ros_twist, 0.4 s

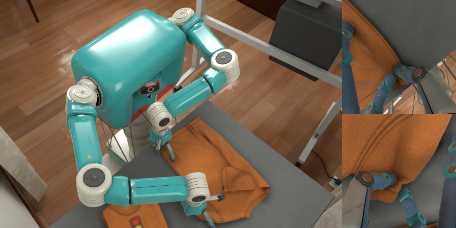R 534 -242 793, 0 0 -100, 5 -100 0, 0, tips 0 -14 121, 85 0 117, 0 -1 122, -81 0 120. L 277 -123 794, 0 -1 -100, -17 -99 1, 0, tips 0 1 122, 78 0 121, 0 -12 122, -76 0 122. Base. Camera 703 -545 1841, -39 44 -81, 75 66 0

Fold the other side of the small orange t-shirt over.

right_twist: {linear: {x: 0.002, y: 0.001, z: 0.008}, angular: {x: 0.00, y: 0.00, z: 0.00}}
right_gripper: {position: 0.000}
right_thumb: {thumb_x: 0.000, thumb_y: 0.000, thumb_z: 0.000}
right_index: {index_x: 0.000, index_y: 0.000, index_z: 0.000}
right_middle: {middle_x: 0.000, middle_y: 0.000, middle_z: 0.000}
right_ring: {ring_x: 0.003, ring_y: 0.000, ring_z: 0.001}
left_twist: {linear: {x: -0.001, y: 0.001, z: 0.004}, angular: {x: -0.03, y: 0.00, z: 0.00}}
left_gripper: {position: 0.000}
left_thumb: {thumb_x: 0.000, thumb_y: 0.000, thumb_z: 0.000}
left_index: {index_x: -0.004, index_y: 0.000, index_z: 0.000}
left_middle: {middle_x: 0.000, middle_y: 0.000, middle_z: 0.000}
left_ring: {ring_x: 0.000, ring_y: 0.000, ring_z: 0.000}
cmd_vel: {linear: {x: 0.000, y: 0.000}, angular: {z: 0.000}}
